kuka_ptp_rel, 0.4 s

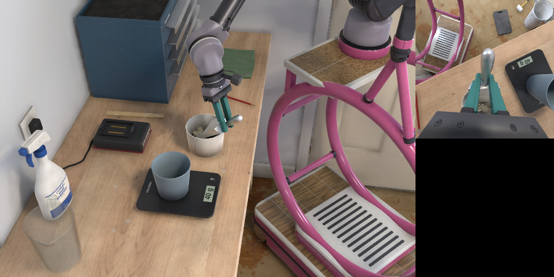R joints -76 50 22 80 -15 66 57, 151 568 131, -32 -7 -94, -25 97 1, 16. Camera -726 1230 1061, 62 -42 -67, -58 -82 -2

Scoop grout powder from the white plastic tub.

PTP_REL {A1 -7.21, A2 -3.23, A3 -5.20, A4 2.42, A5 -4.71, A6 -3.40, A7 8.43}
GRIP(0.0)
